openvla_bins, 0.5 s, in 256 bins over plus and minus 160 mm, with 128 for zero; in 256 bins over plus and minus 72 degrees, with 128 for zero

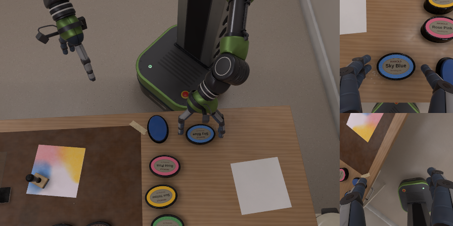R -269 -153 807, -4 61 79, -62 -63 46, 126, tips 0 -75 146, 12 74 147, -12 74 147. L 98 57 861, 3 77 64, -100 -1 7, 109, tips 0 63 146, 12 -62 147, -12 -63 147. Camera 860, 0 -36 -93

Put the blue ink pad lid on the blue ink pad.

128 128 128 128 128 128 255 128 128 128 128 128 128 128 128 128 128 131 135 128 128 128 221 128 128 128 128 128 128 128 128 128
